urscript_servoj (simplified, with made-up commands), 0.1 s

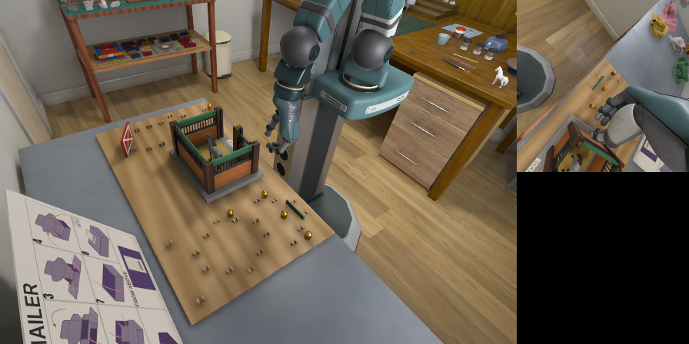R joints 76 11 123 35 -74, 130 -402 182, -56 -13 -81, 83 -13 -55, 16, tips 15 32 124, 24 62 125, 6 62 125. Torso joints 607. Base. Camera 589 -786 653, -56 43 -70, 56 83 6
servoj([1.3286, 0.1986, 2.1387, 0.6102, -1.2980])
rq_move(214)
set_thumb([0.015, 0.032, 0.124])
set_index([0.024, 0.062, 0.125])
set_middle([0.006, 0.062, 0.125])
set_torso([0.607])
set_base([0.000, 0.000, 0.0000])

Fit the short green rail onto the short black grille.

servoj([1.2711, 0.2345, 2.0869, 0.7173, -1.5224])
set_index([0.024, 0.061, 0.125])
set_base([0.000, 0.000, -0.0002])
